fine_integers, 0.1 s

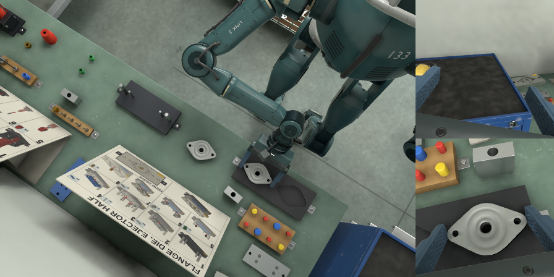R 463 -38 833, 66 1 -75, 0 -100 -2, 100. L 345 421 1116, 99 -13 -7, -15 -96 -25, 110. Base. Camera 620 -114 1902, -15 -10 -98, -55 84 0
46254,-3792,83264,-29211,56,-11099,9961,34453,42077,111633,-21958,4350,-20841,11000,0,0,0

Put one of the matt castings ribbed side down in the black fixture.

46182,-3832,83368,-29323,-12,-11102,11000,34460,42071,111638,-21959,4349,-20841,11000,-1,-15,0
